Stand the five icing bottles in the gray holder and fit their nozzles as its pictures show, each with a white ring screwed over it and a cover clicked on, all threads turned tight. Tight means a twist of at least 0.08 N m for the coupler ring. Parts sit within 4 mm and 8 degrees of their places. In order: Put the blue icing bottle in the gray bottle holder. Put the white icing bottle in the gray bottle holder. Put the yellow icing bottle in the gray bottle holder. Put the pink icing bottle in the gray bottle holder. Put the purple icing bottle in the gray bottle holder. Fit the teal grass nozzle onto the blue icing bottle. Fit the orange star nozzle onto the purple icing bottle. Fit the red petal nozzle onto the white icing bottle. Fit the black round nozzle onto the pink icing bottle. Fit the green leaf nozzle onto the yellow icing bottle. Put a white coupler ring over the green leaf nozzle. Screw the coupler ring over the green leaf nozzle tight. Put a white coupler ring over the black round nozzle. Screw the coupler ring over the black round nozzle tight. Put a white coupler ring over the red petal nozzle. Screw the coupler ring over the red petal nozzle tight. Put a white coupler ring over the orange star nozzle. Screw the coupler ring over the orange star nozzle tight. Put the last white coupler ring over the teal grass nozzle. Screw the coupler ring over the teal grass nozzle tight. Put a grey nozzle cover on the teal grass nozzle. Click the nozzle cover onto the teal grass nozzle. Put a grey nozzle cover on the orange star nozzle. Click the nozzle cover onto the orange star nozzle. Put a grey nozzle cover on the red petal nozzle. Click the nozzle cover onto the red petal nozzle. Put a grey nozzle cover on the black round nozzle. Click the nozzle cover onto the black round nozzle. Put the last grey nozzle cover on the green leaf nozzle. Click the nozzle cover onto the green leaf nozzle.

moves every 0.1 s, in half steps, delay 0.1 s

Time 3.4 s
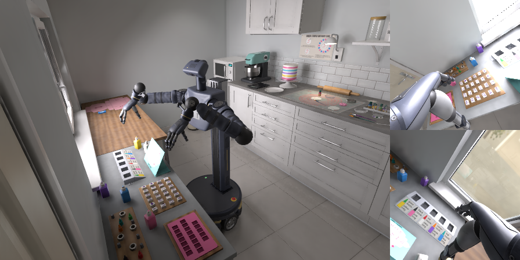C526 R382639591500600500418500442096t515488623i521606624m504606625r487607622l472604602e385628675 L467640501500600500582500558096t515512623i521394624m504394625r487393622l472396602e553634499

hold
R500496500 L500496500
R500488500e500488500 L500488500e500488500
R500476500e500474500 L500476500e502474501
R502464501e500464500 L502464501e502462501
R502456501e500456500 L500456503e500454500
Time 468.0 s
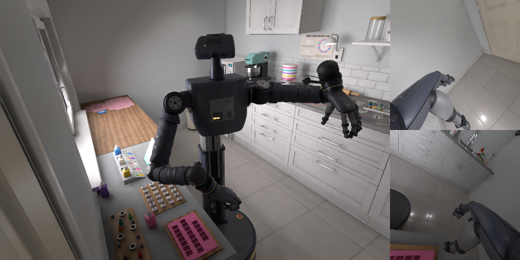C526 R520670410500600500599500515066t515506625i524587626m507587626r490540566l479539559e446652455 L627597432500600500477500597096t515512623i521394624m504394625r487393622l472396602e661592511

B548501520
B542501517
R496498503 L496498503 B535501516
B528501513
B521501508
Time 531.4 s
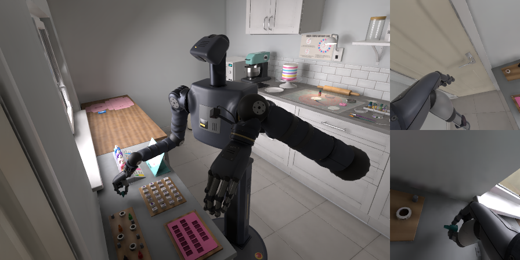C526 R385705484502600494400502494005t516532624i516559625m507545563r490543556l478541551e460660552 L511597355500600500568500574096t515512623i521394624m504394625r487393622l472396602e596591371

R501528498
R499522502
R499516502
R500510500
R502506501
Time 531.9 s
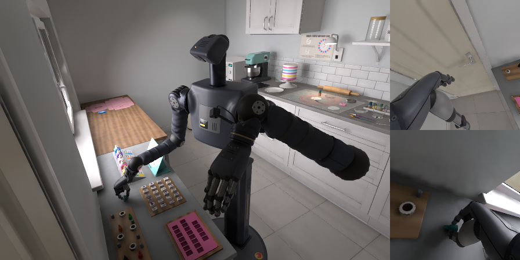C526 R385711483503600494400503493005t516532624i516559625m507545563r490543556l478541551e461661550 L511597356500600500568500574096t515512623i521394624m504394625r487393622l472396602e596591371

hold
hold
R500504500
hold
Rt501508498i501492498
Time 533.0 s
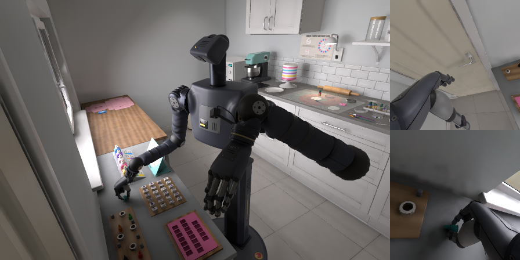C526 R386712483503600493400503493009t515530624i516562626m507545563r490543556l478541551e462661550 L511597356500600500568500574096t515512623i521394624m504394625r487393622l472396602e596591372

R500476500504490502500t500494500m500499504r500499503l500499503e485492515
R501466498503482503500m500498508r500498507l501498506e475486526
R501462498505480504500m500499507e477484527
R500460500506480502500i499501500r500500504l500499504
R500460500506478502500m499501504r500500502l500500502
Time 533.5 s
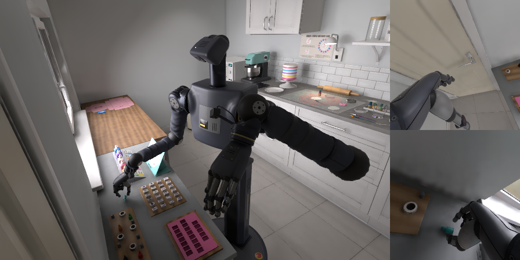C526 R386704483501600497402501482018t515523624i516570626m507543570r490541562l479539557e458659555 L511597356500600500568500574096t515512623i521394624m504394625r487393622l472396602e596591371

R501462498504480502500r500500502l500500502
R503478499502488501500
hold
R500500500r500500501
hold
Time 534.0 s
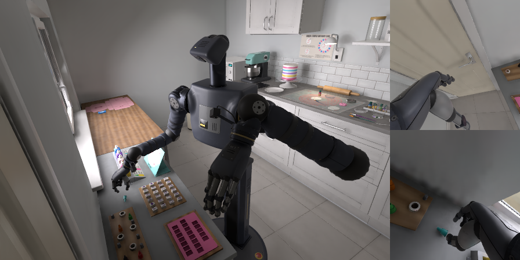C526 R386697483500600500405500469019t515523624i515571626m506544574r490541565l479539560e453655559 L511597356500600500568500574096t515512623i521394624m504394625r487393622l472396602e596591371

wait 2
Re487490510
Re465472524
Re449460532
Re445454531
Re445452526
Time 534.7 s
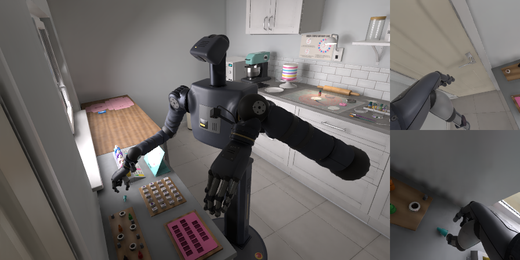C526 R386697483500600500405500469020t515523624i515571626m506544574r490541566l479539560e447650563 L511597356500600500568500574096t515512623i521394624m504394625r487393622l472396602e596591371

Re445450522
Re447452516
Re464466508
hold
hold
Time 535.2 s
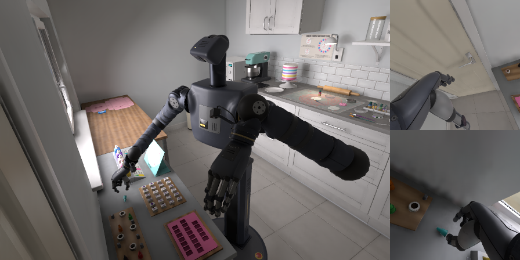C526 R386697483500600500405500469020t515523624i515571626m506544574r490541566l479539560e433638568 L511597356500600500568500574096t515512623i521394624m504394625r487393622l472396602e596591371

R502504496514502504500
R503510493527502508500
R502514490533502510500
R502514490533502510500
R504514491533502510500
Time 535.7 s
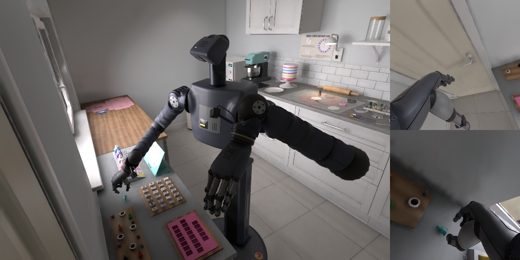C526 R386699483495599516405500470020t515523624i515571626m506544574r490541566l479539560e432643561 L511597356500600500568500574096t515512623i521394624m504394625r487393622l472396602e596591371

R503514493533502510500
R503516493533502510500
R501516492533502510500
R502516490533502510500
R504516491531504509500
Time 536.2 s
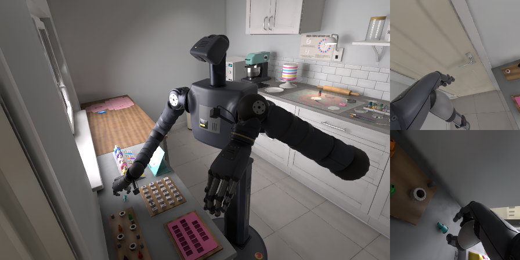C526 R386703482487588546404500472020t515523624i515571626m506544574r490541566l479539560e431650545 L511597356500600500568500574096t515512623i521394624m504394625r487393622l472396602e596591371

R503516493531502509500
R501516494531502509500
R501516498519502506500
R500516504
R499518508
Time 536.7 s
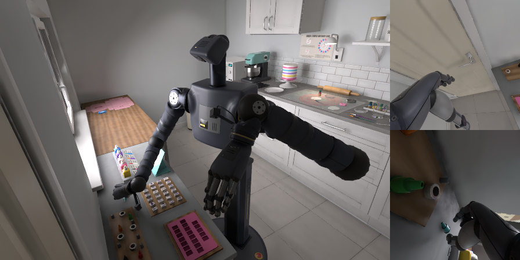C526 R387707481482571568403500475020t515523624i515571626m506544574r490541566l479539560e432654532 L511597355500600500568500574096t515512623i521394624m504394625r487393622l472396602e596591371

R499518508
R499518506
R498518504
hold
R499502502
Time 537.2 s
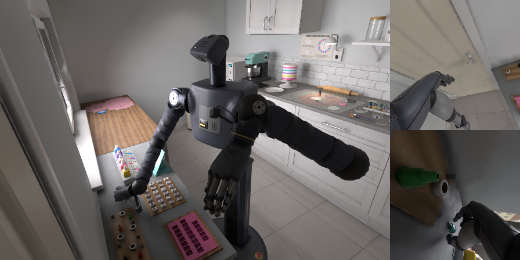C526 R386711482482571568403500475020t515523624i515571626m506544574r490541566l479539560e433655532 L511597356500600500568500574096t515512623i521394624m504394625r487393622l472396602e596591371

hold
R500500500
Rt500503500i500495500
Rt500504500i500494500
R500500500t500504500i500494500
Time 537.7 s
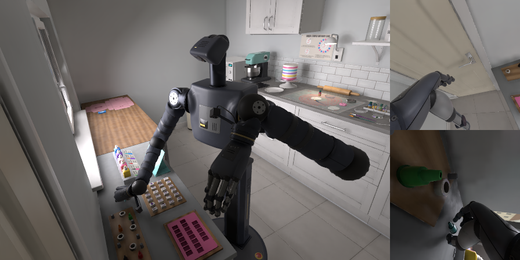C526 R386712483482571568403500475019t515523624i515570626m506544574r490541566l479539560e433655532 L511597356500600500568500574096t515512623i521394624m504394625r487393622l472396602e596591371

Rt499504501i500494500
Ri500494500
Rt500504500i501494500
Rt501506500i501493500
Rt501507500i501494500
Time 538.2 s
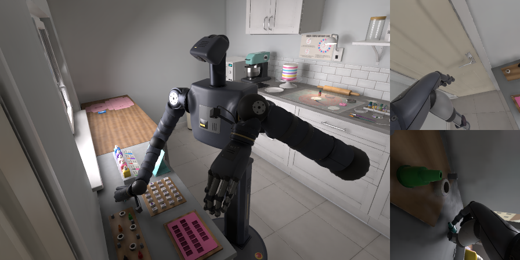C526 R386712483482571568403500475008t515529625i516560626m506544574r490541566l479539560e433655532 L511597356500600500568500574096t515512623i521394624m504394625r487393622l472396602e596591371

Rt500503499i500496499
Rt501507498i501492497m500500498r500500499l500500499
Rt501511496i502488495m501500497r500500497l501500497
Rt501513496
Rm500500497r500500497
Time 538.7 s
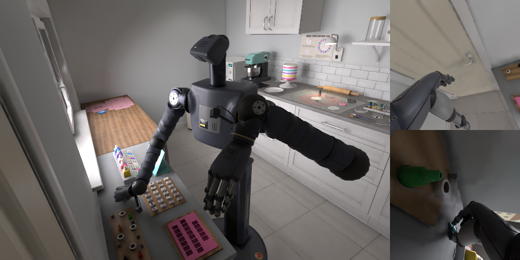C526 R386712483482571568403500475005t515530625i516558626m506544572r490541564l479539558e433655532 L511597356500600500568500574096t515512623i521394624m504394625r487393622l472396602e596591371

Rm500500497r500500497l501500497
Rm500500497
Rm500500497r500500497
Ri502488496m500500497r500500497l500500498
R500496500
R500494500m500500497r500501497l500501498
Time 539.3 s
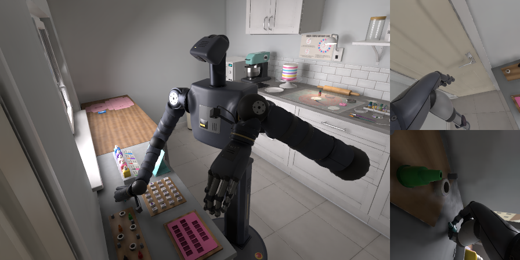C526 R386712483482571568403500475005t515531624i516558626m506544568r490540560l479539554e433655532 L511597356500600500568500574096t515512623i521394624m504394625r487393622l472396602e596591371

R501490498
R502486496e491494500
R502480496t502511497m500501498r499501499l500501499
R499478497
R501478498
